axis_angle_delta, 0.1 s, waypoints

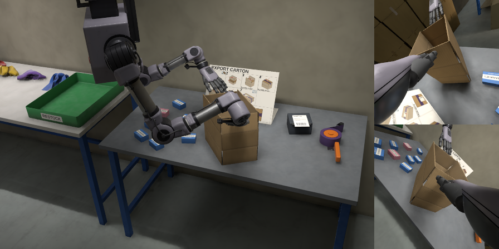R 487 -217 1016, 1 2 -100, 26 97 2, 28, tips 55 104 74, 30 140 101, 5 153 102, -20 144 97, -44 120 88. L 464 235 1016, 1 -2 -100, -48 87 -2, 29, tips 55 -104 74, 30 -143 97, 5 -153 102, -20 -145 97, -44 -122 85. Base. Camera 89 -1662 2043, 11 84 -54, 98 -17 -7

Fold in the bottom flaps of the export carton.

right position: -0.5 3.1 -2.0; rotation: -0.61 -0.19 -0.76 0.5; gripper: 2.8; index: 0.0 0.4 -0.5; middle: 0.0 0.0 0.0; ring: 0.0 -0.1 0.0; little: 0.0 0.2 -0.3
left position: 0.5 -3.1 -2.0; rotation: 0.04 0.47 0.88 0.2; gripper: 2.9; index: 0.0 -0.1 -0.1; middle: 0.0 0.0 0.0; little: 0.0 0.0 0.0
base: 0.0 0.0 0.0
